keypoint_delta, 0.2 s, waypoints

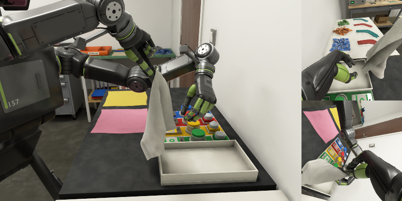R -6 160 602, 55 84 2, -4 0 100, 0, tips 14 39 126, 25 49 125, 7 52 127, -10 41 60, -21 41 54. L 110 309 620, -51 86 -8, -28 -8 96, 22, tips 15 -29 124, 23 -66 126, 6 -65 125, -10 -40 66, -21 -39 59. Base. Camera 494, -1 38 92, 100 2 0

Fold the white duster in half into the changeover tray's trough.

R491497501500500495500500504t501510497i498495498m499495498r500500499l500500500 L495503500477483500480486492t500500500i500500499m501500500r500500500l500500500 B500500500
